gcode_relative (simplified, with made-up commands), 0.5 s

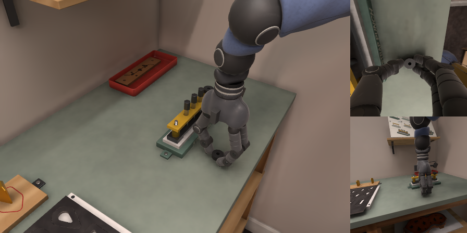R 630 -242 883, 0 0 -100, -97 -23 0, 21, tips 0 -22 177, 15 22 178, -15 21 178. Base. Camera 297 172 1403, 60 -50 -62, -61 -79 4

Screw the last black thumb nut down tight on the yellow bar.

G91 G1 X-0.3 Y-0.2 Z-0.4 A0.0 B0.0 C0.0 S3.0
M100 (thumb) 0.0 13.4 -6.0
M100 (index) 0.0 -12.2 -5.0
M100 (middle) 0.0 -10.9 -4.4
